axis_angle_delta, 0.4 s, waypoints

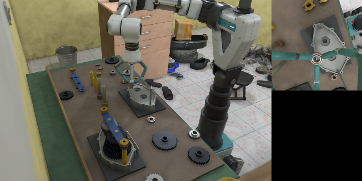R 547 -22 940, 1 0 -100, -65 76 0, 27, tips 0 -19 166, 18 10 167, -18 10 167. Base. Camera 870 830 1563, -31 -76 -57, -93 37 1

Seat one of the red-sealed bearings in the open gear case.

position: -3.4 -1.1 -1.1; rotation: -0.05 1.00 0.04 0.6; gripper: 1.3; thumb: 0.0 0.9 -0.5; index: -1.1 -0.7 -0.6; middle: 1.2 -0.6 -0.6
base: 0.0 0.0 0.0
